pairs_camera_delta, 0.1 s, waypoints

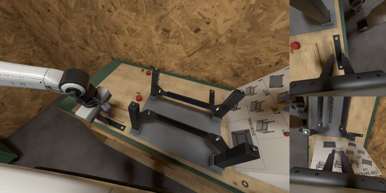R 379 17 269, 12 48 87, 41 -82 40, 22. L -174 106 506, 6 56 83, -41 77 -49, 28. Base. Head 9 49. Camera 506, 0 -66 -75

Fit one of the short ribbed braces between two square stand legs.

R: position x=-1 y=+0 z=+1 | L: position x=+0 y=+14 z=+17 rotation rx=-0.1 ry=-0.5 rz=-0.5 | base forward=+0 left=+0 turn_left=+0.0
